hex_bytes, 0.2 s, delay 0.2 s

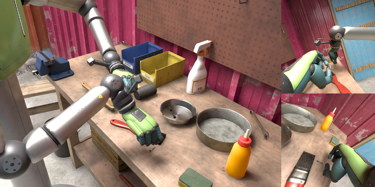R 27 587 589, 11 99 2, 79 -7 -61, 9, tips 17 30 106, 18 64 108, 6 44 74, -10 40 66, -22 39 60. L -60 529 740, 9 69 -72, -54 64 54, 6, tips 18 -31 107, 18 -61 108, 6 -44 68, -10 -41 61, -21 -40 55. Camera 636, 0 56 83, 100 0 0

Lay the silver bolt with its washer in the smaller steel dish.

8148168DA800800800E8E800800800800800800800800800800800800800800800800800800800800800FA3800800800800800800800800800800800800800800800
